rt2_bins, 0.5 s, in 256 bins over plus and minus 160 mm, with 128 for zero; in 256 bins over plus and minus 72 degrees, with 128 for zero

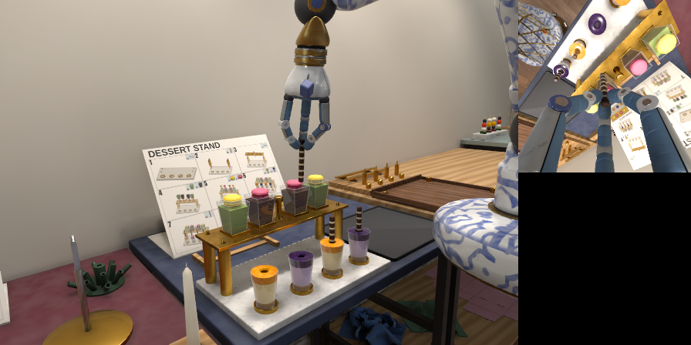R 353 378 300, 16 -1 -99, 96 25 15, 7, tips 0 -12 146, 11 6 146, -9 5 146. Base. Camera -156 869 399, 78 -58 -22, -60 -80 -4

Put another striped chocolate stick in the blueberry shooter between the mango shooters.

0 89 167 65 128 128 128 255 128 128 128 128 128 128 128 128 128 128 128 128
